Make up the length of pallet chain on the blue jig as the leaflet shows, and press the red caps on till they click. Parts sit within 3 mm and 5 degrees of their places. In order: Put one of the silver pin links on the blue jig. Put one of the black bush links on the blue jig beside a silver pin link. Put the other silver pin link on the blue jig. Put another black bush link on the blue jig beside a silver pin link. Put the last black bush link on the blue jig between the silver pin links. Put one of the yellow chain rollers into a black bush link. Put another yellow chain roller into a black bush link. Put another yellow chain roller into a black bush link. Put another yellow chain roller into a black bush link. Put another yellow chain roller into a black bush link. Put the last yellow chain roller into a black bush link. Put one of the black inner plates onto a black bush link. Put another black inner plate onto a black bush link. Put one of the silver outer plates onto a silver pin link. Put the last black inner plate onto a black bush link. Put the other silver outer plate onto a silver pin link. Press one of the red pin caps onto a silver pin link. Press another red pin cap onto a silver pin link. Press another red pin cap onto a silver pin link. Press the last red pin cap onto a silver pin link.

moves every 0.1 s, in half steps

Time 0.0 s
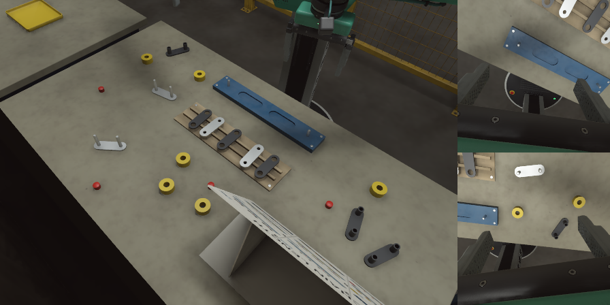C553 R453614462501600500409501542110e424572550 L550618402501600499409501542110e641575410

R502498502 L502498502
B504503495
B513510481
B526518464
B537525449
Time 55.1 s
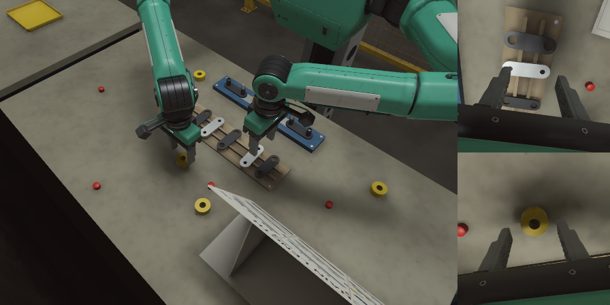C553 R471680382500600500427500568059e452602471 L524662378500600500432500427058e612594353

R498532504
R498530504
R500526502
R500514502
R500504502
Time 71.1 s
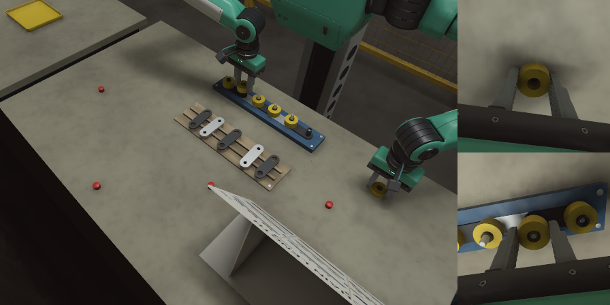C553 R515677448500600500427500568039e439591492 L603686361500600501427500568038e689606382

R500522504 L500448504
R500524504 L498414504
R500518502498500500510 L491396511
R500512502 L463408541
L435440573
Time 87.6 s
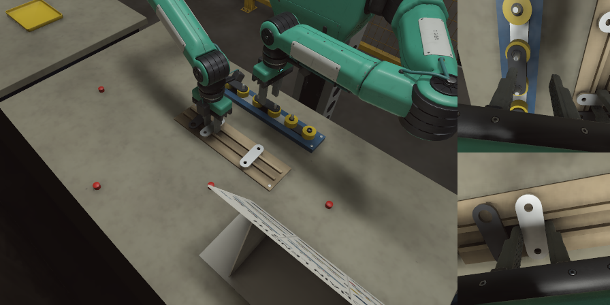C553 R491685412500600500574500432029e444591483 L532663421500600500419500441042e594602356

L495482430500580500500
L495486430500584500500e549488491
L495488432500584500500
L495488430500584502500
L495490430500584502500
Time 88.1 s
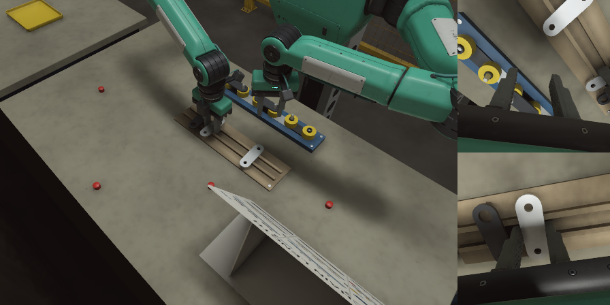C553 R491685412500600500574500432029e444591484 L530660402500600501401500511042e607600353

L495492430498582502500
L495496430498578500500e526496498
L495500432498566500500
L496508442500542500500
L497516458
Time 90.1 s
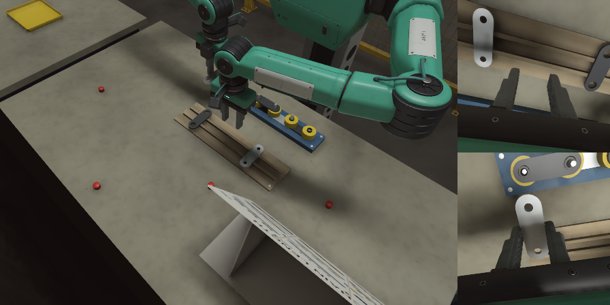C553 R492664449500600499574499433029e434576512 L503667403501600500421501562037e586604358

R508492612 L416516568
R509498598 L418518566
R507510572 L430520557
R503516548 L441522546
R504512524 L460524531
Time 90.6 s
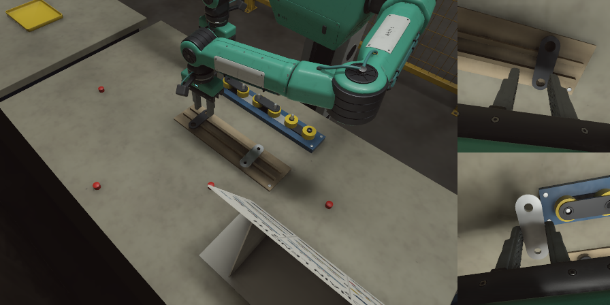C553 R493665468500600500574499433029e431577529 L485672416501600500421501562037e564608369

L477524520
L493514509
L500504504
hold
hold
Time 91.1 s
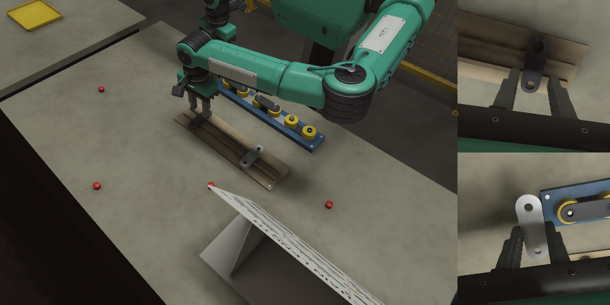C553 R493666469500600500574500432029e431577530 L482675419500600500421500562037e560610372

hold
hold
R504498498 L504498498
R506498498 L504498496
hold
L504498500
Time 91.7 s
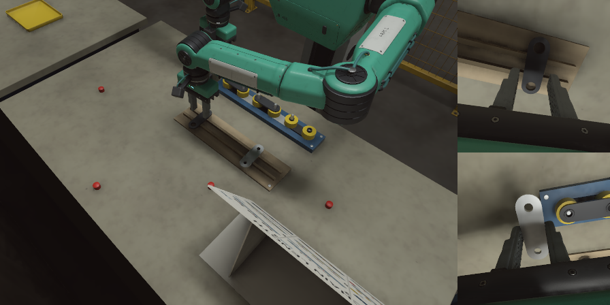C553 R494666469500600500574500432029e431577529 L482675419500600500421500562037e560610372

hold
hold
L502510500
L502520500
L502526502500502500500
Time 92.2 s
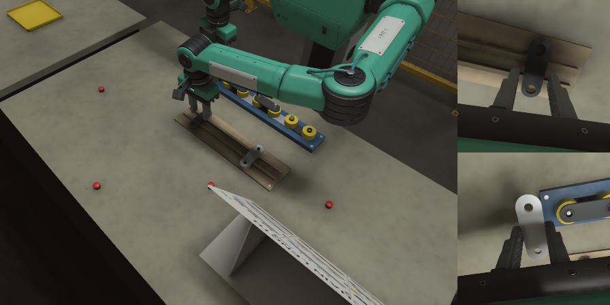C553 R494666469500600500574500432029e431577529 L482678419500600500421500562037e560611372

L502524502
L502524502500502502500
L502522500
L502512500
L502504500
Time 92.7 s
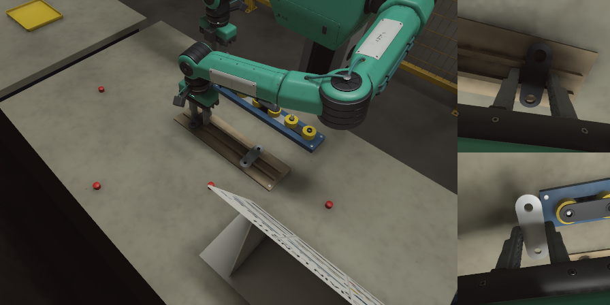C553 R494666469500600500574500432029e431577529 L482683419500600500422500563037e560614372

hold
L502500500500500500482
hold
hold
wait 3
L504478500
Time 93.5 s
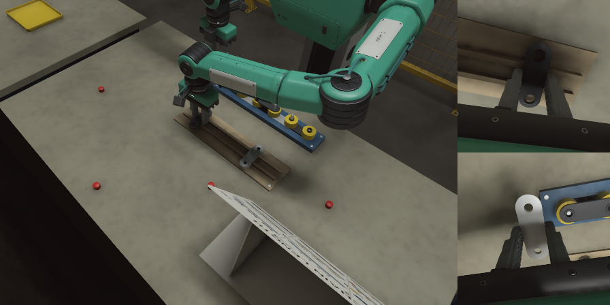C553 R494666469500600500574500432029e431577529 L481683419500600500422500563029e560614372

L506454500
L512422499
L528410496500496500500e517448485
L564424492500476500500
L597454487500452498500
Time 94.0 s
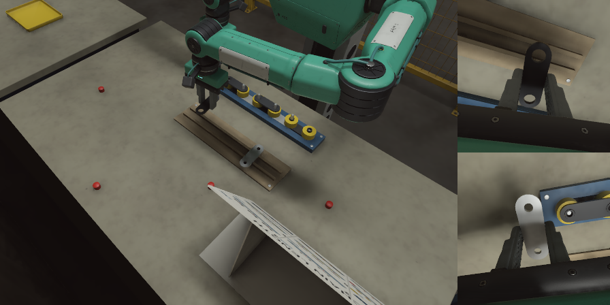C553 R494666469500600500574500432029e431577529 L490666418500600500415500553029e565604368

L617478482500434498500
L619490482502426498500
R502498500500502502500 L619498484502422498500
L621500486500418498500
L621500486500420498500
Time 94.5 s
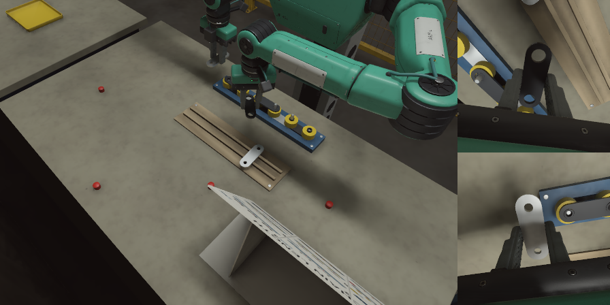C553 R494666469500600500573500432029e431577528 L521664414499600500401499488029e590603357

Re500502502 L621500484500420498500e609496476
L621502484500420498500e615498480
L617506484500422498500e615504488
L603512487502438498500e608508495
L588520490502456498500
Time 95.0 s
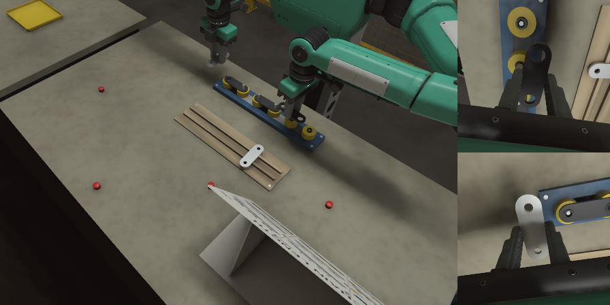C553 R494666468500600500573500432029e431577529 L547665410499600500425500434029e619603353

L560528494500478498500
L536532498
L516520499
hold
hold
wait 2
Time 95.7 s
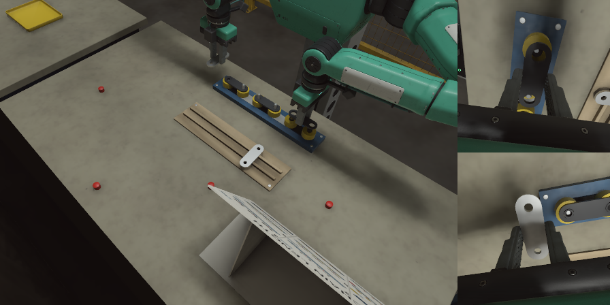C553 R494666468500600500573500432029e431577528 L556671409500600500431500427029e629606353

L500498502
L498500504
hold
hold
hold
L502508502
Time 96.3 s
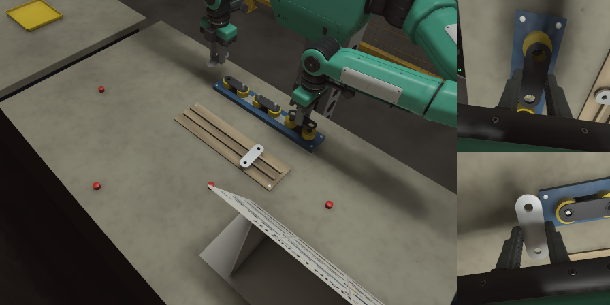C553 R494666468500600500573500432029e431577528 L556671409500600500431500427029e628607353

L502518504
L500522504
L500518504
L502514502
L502510502
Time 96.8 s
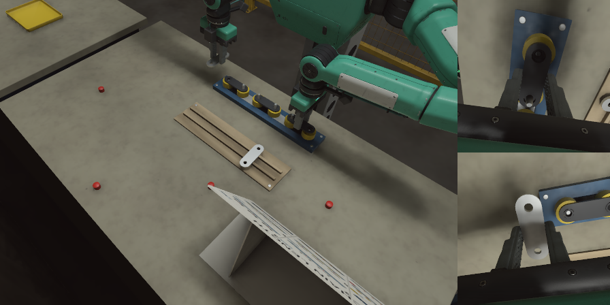C553 R494666468500600500573500432029e431577528 L556676410500600500431500427029e628610353

hold
L500500502
hold
hold
hold
L500500502500500500510
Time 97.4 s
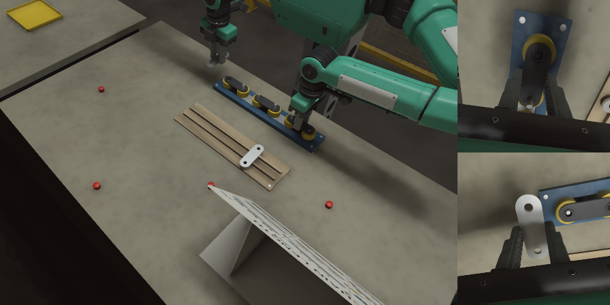C553 R494666468500600500573500432029e431577528 L556677410500600500431500427029e628610353

hold
L502500502
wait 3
L500496502
L500494502
L500484502
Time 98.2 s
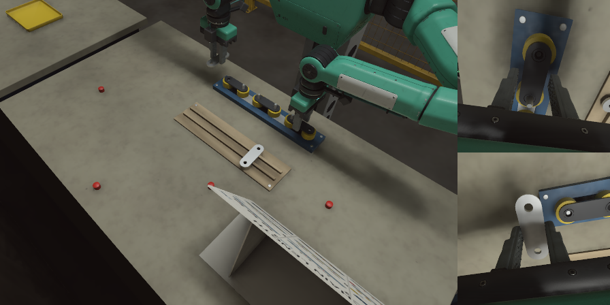C553 R494666468500600500573500432029e431577528 L556676410500600500431500427039e628610353

L502466502
R508498495500486500500 L492450495500502500503
R521498483500462500500 L473446482500504500500
R532498470500440500500e512492441 L456456471500522500500e476470498
R539498461502428500500e515490429 L450474467500552500500e472476498
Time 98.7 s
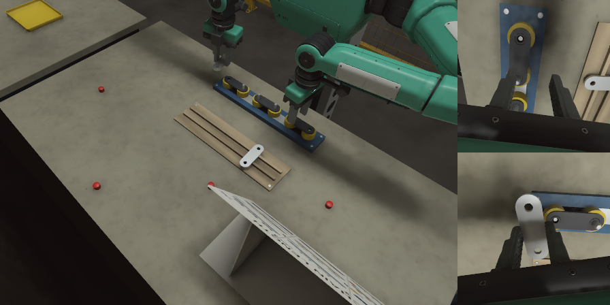C553 R498666464500600500591500458029e432577522 L549665405500600500423500436042e626604353

R543496459502422500500e517494427 L449486465500572502500
R543498461500420500500e517500431 L452492467500578502500
R542498463500420500500e520502434 L450494469500580502500
R541498461500420500500e522504436 L450496467498580502500
R543500461500422500500e524506436 L448500468498580502500
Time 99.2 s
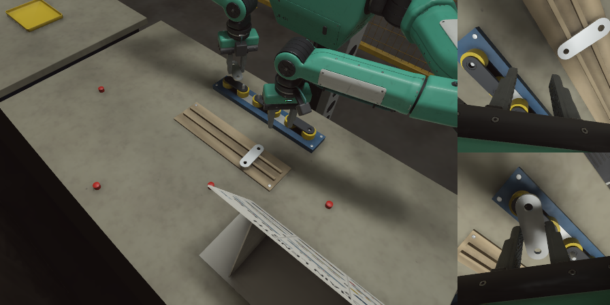C553 R510666453499600500596501528029e438576503 L536664396500600500400500501042e618602353

R543500459500422500500e524508438 L449502465500580502500
R541504461500428500500e524510442 L450504467500580500500
R541512461500436498500e528516442 L450508467498580502500
R536520467500456498500 L452516471498562502500
R526528476500478500500 L456530473500532500500
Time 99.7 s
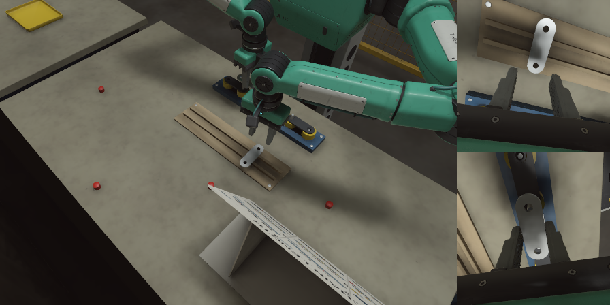C553 R520669443500600500568500573029e445578487 L523667387500600500420500561042e609603353

R517526487 L466540478500510500500
R508512495 L481544491
L496534500
hold
L502502502
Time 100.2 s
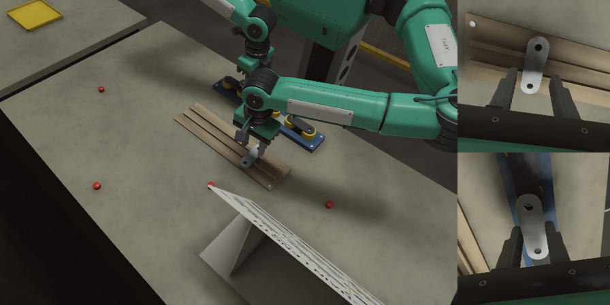C553 R521672442500600500567500574029e446581483 L520675385500600501421500562042e605608354

L500498502
hold
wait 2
R498498504
hold
hold
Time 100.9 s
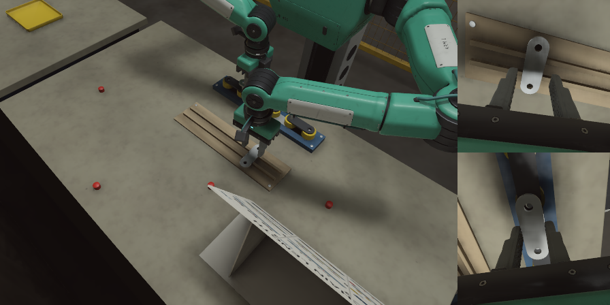C553 R521672442500600500567500574029e446581484 L520675385500600501421500562042e605608354

hold
R500504502 L500508502
R502508502 L500518502500502500500
R502510502 L500526502
R502508502 L500526502498502500500
R500504504 L502524502498502500500
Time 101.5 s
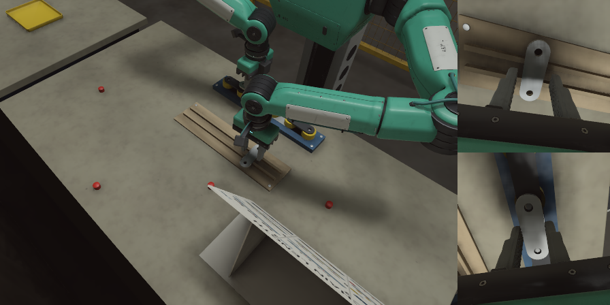C553 R521674442500600500567500574029e446582483 L519680385500600500422500563042e605610354

L502520504
L500512502
hold
L500500502500500500476
hold
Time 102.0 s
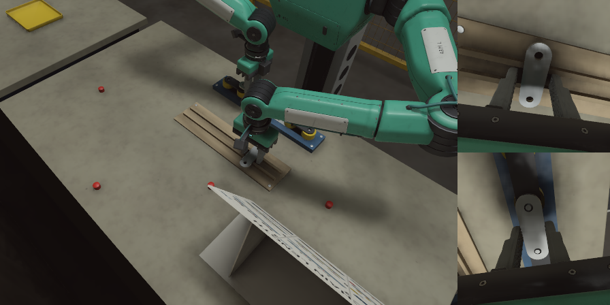C553 R521674442500600500567500574029e446582483 L520683385500600500422500563042e605611354

hold
hold
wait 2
R500508502
R500516502500502500510
R500514502
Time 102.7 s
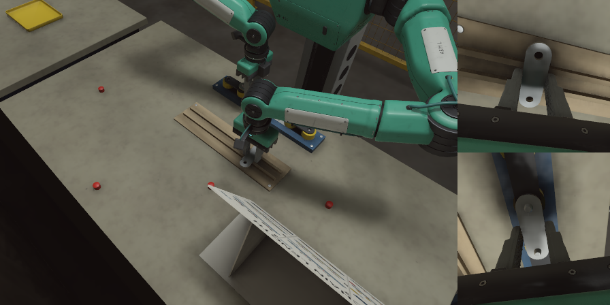C553 R521676442500600500568500574033e446584483 L520683385500600500423500563029e605612354

hold
hold
R502498502
hold
R502494502
R500480502
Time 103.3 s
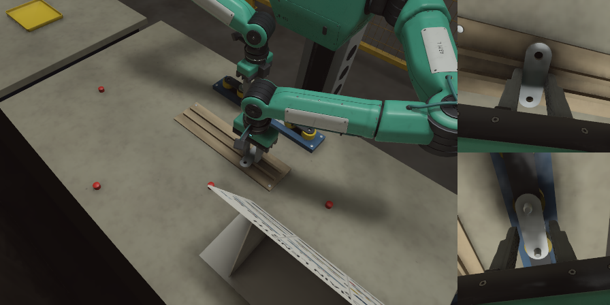C553 R521676442500600500568500573039e446584482 L520683385500600500423500563029e605612354

R498462500500498500500
R483448483500494500500
R465444462500486500500
R450454445500464500500
R442470438502440500500e489500517
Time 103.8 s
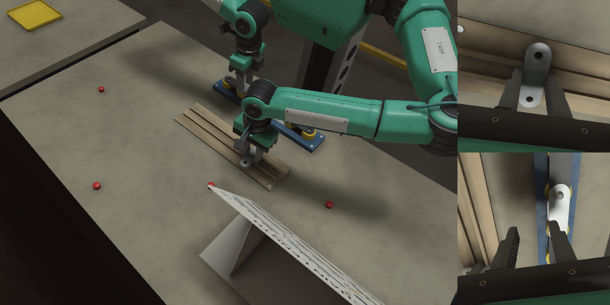C553 R515665435500600500558500582039e444579488 L520683385500600500422500563029e605612354

R439482436502428500500e493506509
R437488432500426500500
R439490432500426500500
R437490432500424502500 L500496502
R439490432500424502500 L500478502
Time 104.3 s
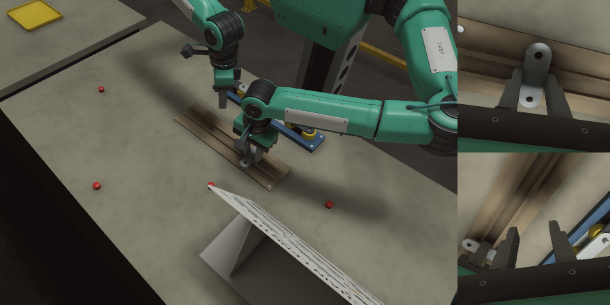C553 R496662415500600500488500599039e443582488 L520683385500600500422500563029e605611354

R439492434500426500500 L500454502
R439492434500424500500 L505424508
R439494436500426500500 L511412517500498500500
R444496438500438502500 L522430535500482500500e510464497
R448502443500452502500 L533458546500464500500
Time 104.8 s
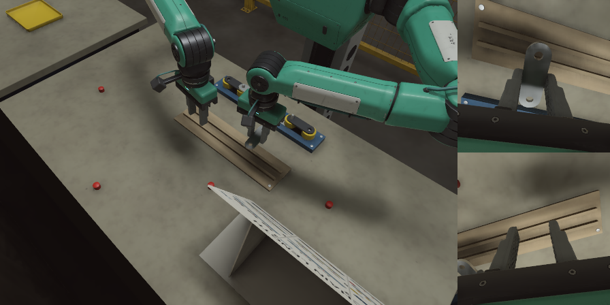C553 R481661397500600501433499574039e445588483 L523666390500600500417500556029e607604353

R461510457498472500500 L538480552500444498500
R474518472 L536488554502428498500
R487512487 L534492554502420498500
L534496552500420500500e504496500
L536498554500420500500
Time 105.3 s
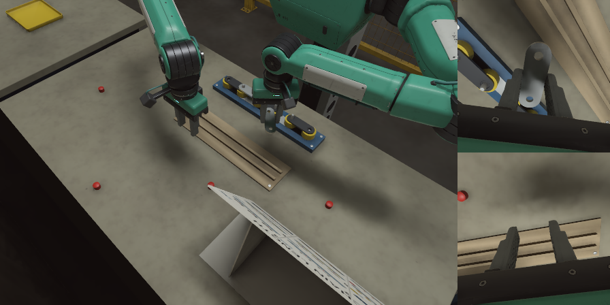C553 R476664392500600500427500568039e447591479 L531664401500600500400500500029e609602353

L536498552500420498500
L536500554500418498500
L536504552500420498500
L536510554500432500500
L534516552500448500500
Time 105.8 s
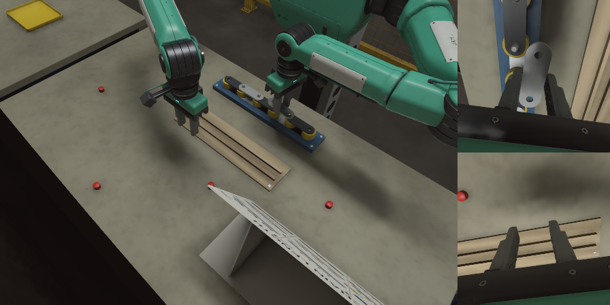C553 R476664392500600500427500568039e447592480 L541666416500600500426500433029e608604353

L527524542500472500500e486514503
L518530529502490500500
L509520515
hold
L502498502
hold
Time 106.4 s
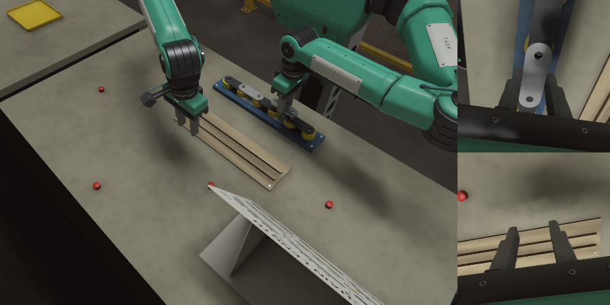C553 R476664392500600500427500568039e447591480 L544671421500600501432500427029e607607353

hold
L500502500
L500508498
L500510498
L500508502498498500500
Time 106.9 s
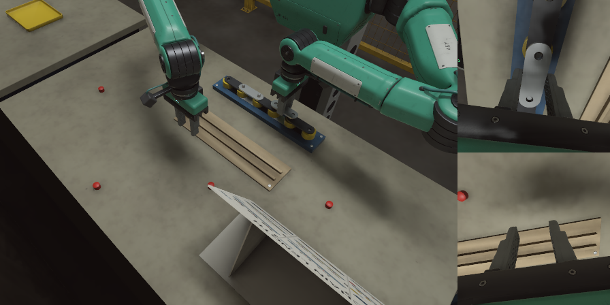C553 R476664392500600500427500568039e447591480 L544673420500600501431500427029e607608353

hold
hold
L500498502
hold
R502500500500502500497 L500500502
R509504487500512500500 L500508502
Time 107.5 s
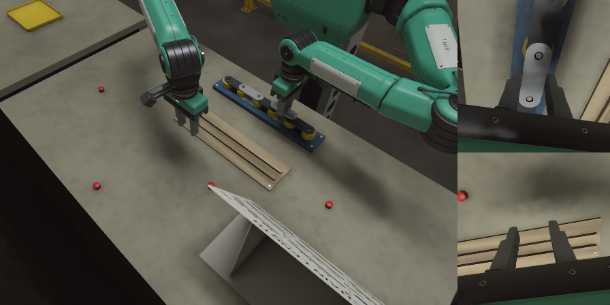C553 R476664392500600500427500569036e447591479 L544673420500600500432500427029e606608353

R518510469500528500500 L500516502500500500510
R530516446500546500500 L502514502
R539522429500562502500
R543526419498570502500e573520425
R543530419498570500500 L500494502
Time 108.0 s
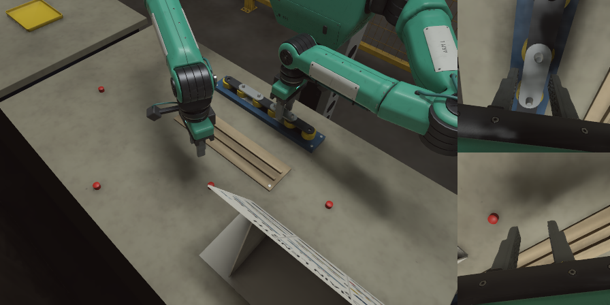C553 R484669377500600501463499593036e459595465 L544676420500600500432500427039e607610354

R539532427498560500500 L500478504
R532534440498544500500 L502460498500502500500
R521536458498524502500 L508448473500508500500
R512534477498510502500 L518448443500518500500e572462493
R505520492 L526462418500540500500e598470497
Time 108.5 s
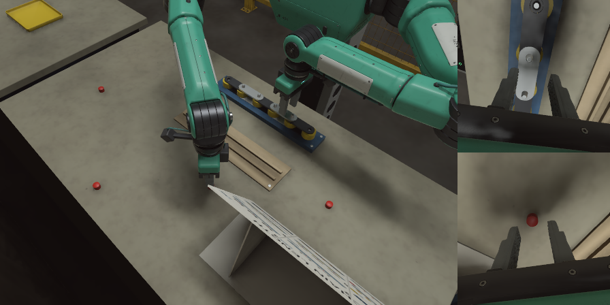C553 R491678363500600501496499600036e475603452 L545668416500600500429500429039e614604353

L532478406500562500497e604480503
L533492401500574500500
L531496398498576500500
L533500397498578500500
L533498399498578500500
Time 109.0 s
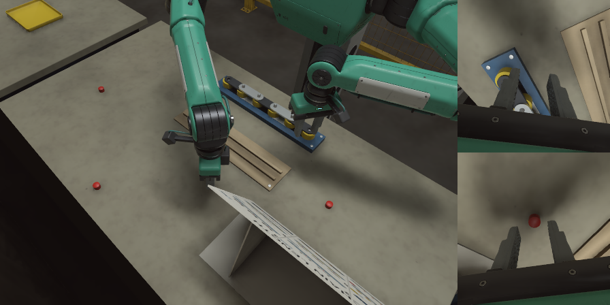C553 R491679362499600501497499600036e475604452 L555664388500600500401500487036e640602355

L533498401498576502500
L533498399498576502500
L533500401498576500500
L531504404498574500500
L528512412498560500500
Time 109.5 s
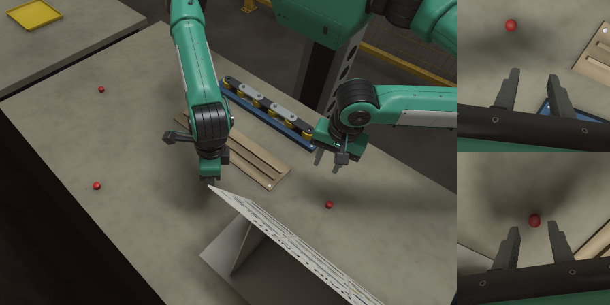C553 R491679362499600500497500600036e475604452 L564665362500600501415499552036e656603360

L523520428498542500500
L517534451498522500500e504504502
L512548469
L505550486
L502542498
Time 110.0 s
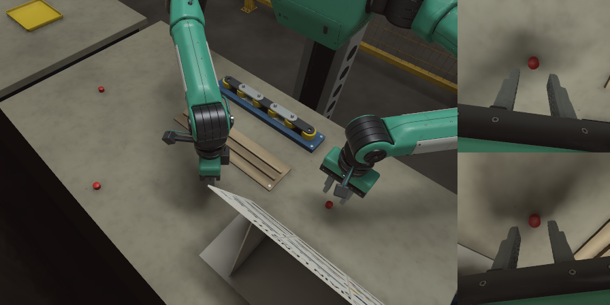C553 R491679362499600500497500600036e475604452 L568675349500600500427499568036e659605361

L500524504
hold
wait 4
L498496502
hold
hold
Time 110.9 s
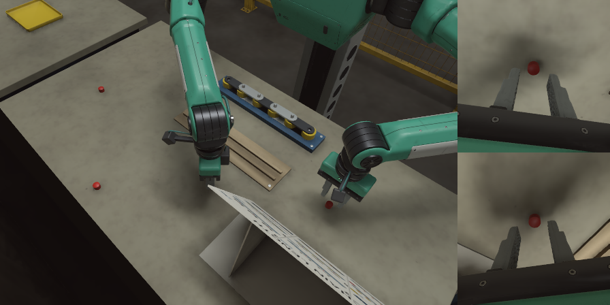C553 R491679362500600500497499600036e475604452 L568678349500600500426500568036e658606361

hold
R500508504 L500508504
R500520504 L500520504
R502528504 L500528504
R502528504 L500528502
R500524504 L500526502
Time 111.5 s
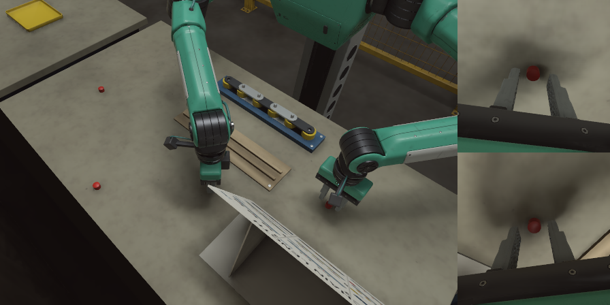C553 R491685362500600501497499600036e476607452 L568683349500600500426500568036e657608361

R498520504 L500522504
R498512504 L500512504
hold
R500498502
R500498502498500500472 L500498502500502500472
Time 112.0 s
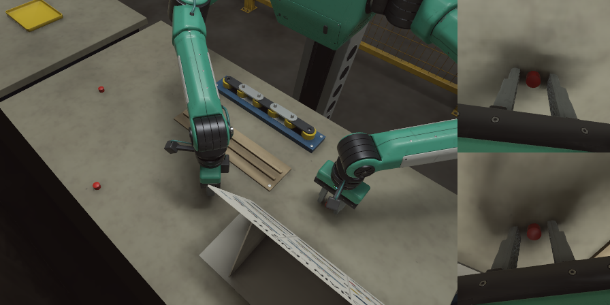C553 R491688362499600500497499600036e476609452 L568686349500600500426500568036e657609360

hold
hold
hold
hold
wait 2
R500478504
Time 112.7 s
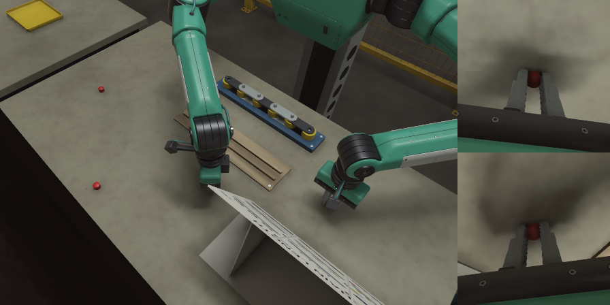C553 R491688362499600500497500600017e476609452 L568686349500600500427500568017e657609360

R500454504
R500422504
R505406510
R517408537500494500500
R533428570502488498500
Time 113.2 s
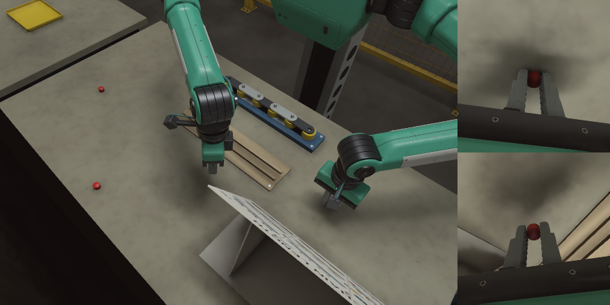C553 R493670365499600499495501600017e471597455 L568686349499600500427499568017e657609360

R543458595502478498500
R549480607502468500500
R554494613502462500500e451476549
R554498615502460500500e459476547 Le492496499
R552500615502462500500
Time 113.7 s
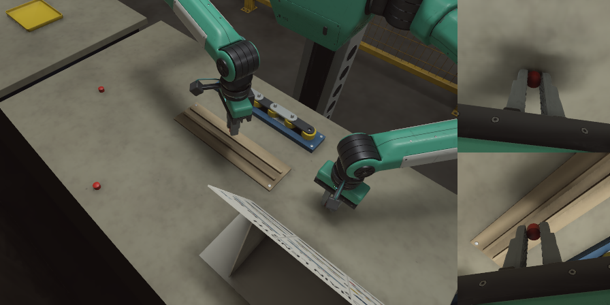C553 R506664394499600499465500594017e457587469 L568686349500600500427500568017e657609360

R552500613502462500500
R554502613502460498500
R554502613502462498500
R552504611502462500500e485492521
R551508607502464500500e487494517
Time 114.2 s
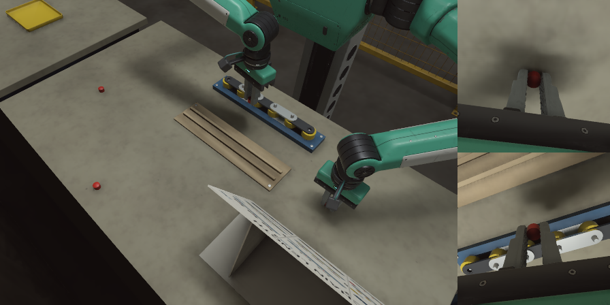C553 R519664419500600499438500578017e450584478 L568686349500600500427499568017e657608360

R545516593502472500500e493500509
R535524578502482500500
R524532552502490500500
R514532531
R507522514
